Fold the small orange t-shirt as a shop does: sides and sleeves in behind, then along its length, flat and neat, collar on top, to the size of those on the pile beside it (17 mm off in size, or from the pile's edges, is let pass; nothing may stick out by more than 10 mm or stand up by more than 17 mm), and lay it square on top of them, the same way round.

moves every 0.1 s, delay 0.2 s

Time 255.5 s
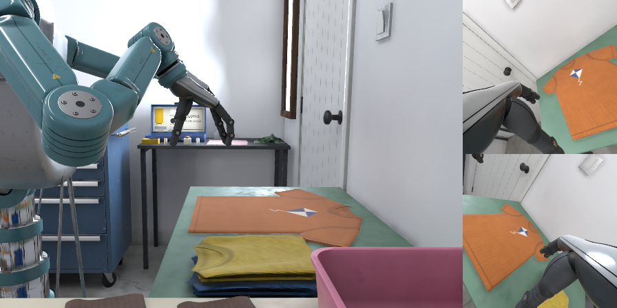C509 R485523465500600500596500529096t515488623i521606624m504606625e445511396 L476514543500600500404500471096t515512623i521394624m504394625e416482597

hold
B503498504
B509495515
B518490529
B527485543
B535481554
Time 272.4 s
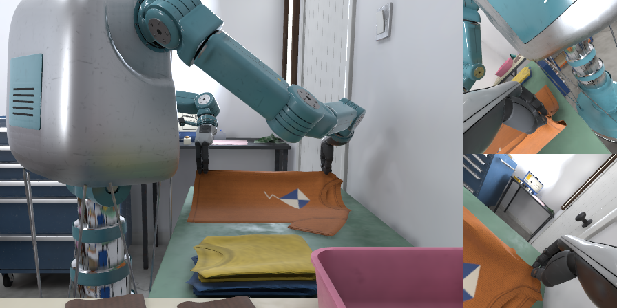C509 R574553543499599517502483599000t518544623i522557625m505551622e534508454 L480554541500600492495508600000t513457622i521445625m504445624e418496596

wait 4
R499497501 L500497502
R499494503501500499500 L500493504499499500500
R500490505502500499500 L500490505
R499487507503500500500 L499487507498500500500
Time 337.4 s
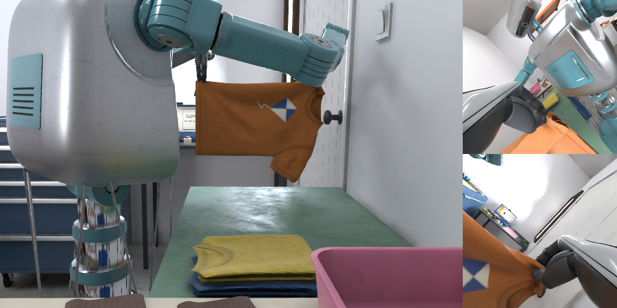C509 R568488580499587550502450587000t515542622i521556625m504556625e545480472 L476486579500593463493536593000t513456622i521445624m505446625e416477604

R501509502501501500500 L500507502502500500500
R501510498502501500500 L500509497502500500500
R501512492 L500512491503500500500
R500512488501500500500 L500514487503500500500
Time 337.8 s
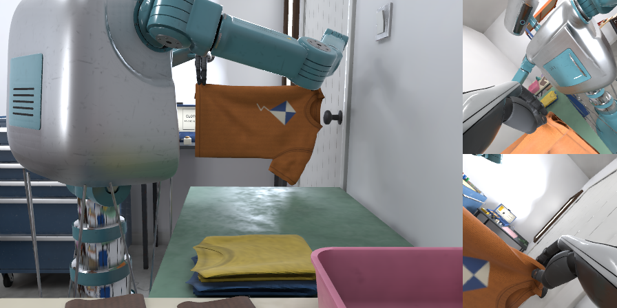C509 R569492581499586552502448586000t515542622i521556625m504556625e544482472 L476489580500594466493534594000t513456622i521445624m505446625e414476605

R500512484501499500500 L500513483502500500500
R500512481501499500500e502506478 L500512481502499500500
R501511478502500500500 L500511478503500500500
R501510476 L500510475503500500500
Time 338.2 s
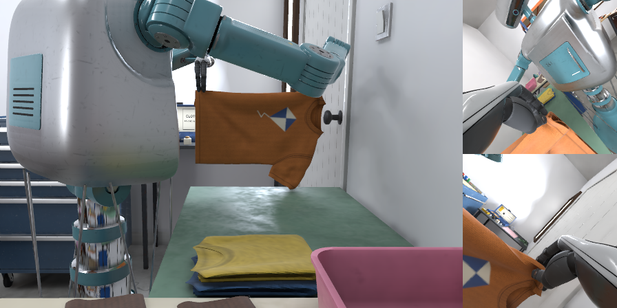C509 R569497575499585553502447585000t515542622i521556625m504556625e545486465 L476495573500595470493530595000t513456622i521445624m505446625e413480605

R500509475501500500500 L500509473503500500500
R500509475501500500500 L500510474503500500500
R500510475 L501510474502500500500
R501511476501500501500 L501511474502500500500
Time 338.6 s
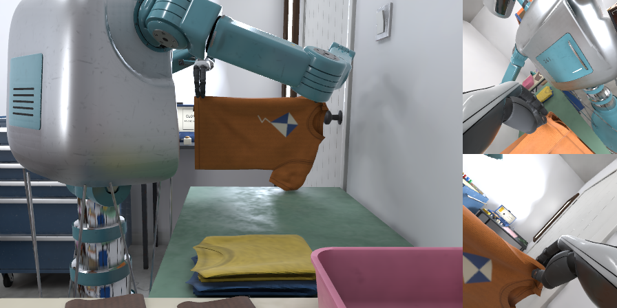C509 R569501564500584555502445584000t515542622i521556625m504556625e545488453 L476499562500597475493525597000t513456622i521445624m505446625e413483604

R501511477502499501500 L500512476502500500500e502504498
R501512478502499500500 L500513478503500500500
R500513479501500500500 L500513478503500500500
R500514480501500500500 L501514478502500500500
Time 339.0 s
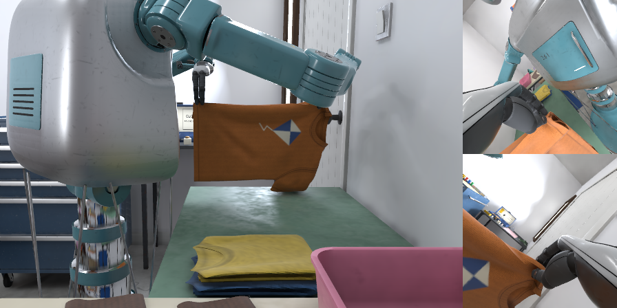C509 R569507553499582557502443582000t515542622i521556625m504556625e543491443 L477505551500598480493520598000t513456622i521445624m505446625e414486602

R500514480501500500500 L500515478502500500500
R501515480501500500500 L500515479503500500500
R501514480502500500500 L500515479503500500500
R500515480 L501515479503500500500
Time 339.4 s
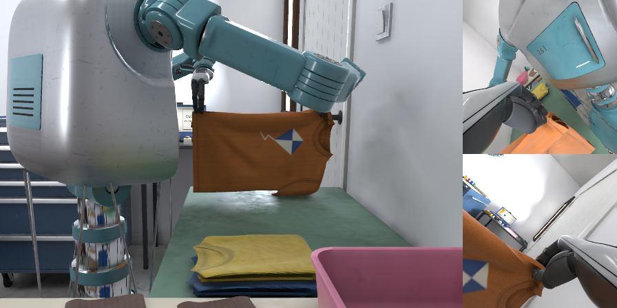C509 R569513544500581558502442581000t515542622i521556625m504556625e540493434 L477512541500599484493516598000t513456622i521445624m505446625e416489600

R500516480501500500500 L501516479503500500500
R501516481 L500516480503500500500
R501516481501500501500 L500516480502500499500
R501516481502500501500 L500517481502500499500
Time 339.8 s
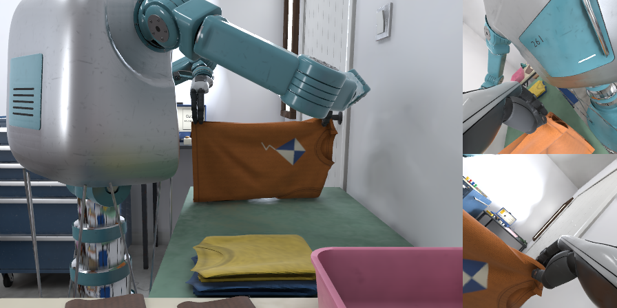C509 R570519537500580560502440580000t515542622i521556625m504556625e537495427 L477518534500599488493512599000t513456622i521445624m505446625e420492597

R500517481e491506488 L500517480503500500500
R500518482501500500500e491505489 L500518480503500500500
R501518482501500500500 L500518480503500500500
R500518482501500500500 L500518481503500500500
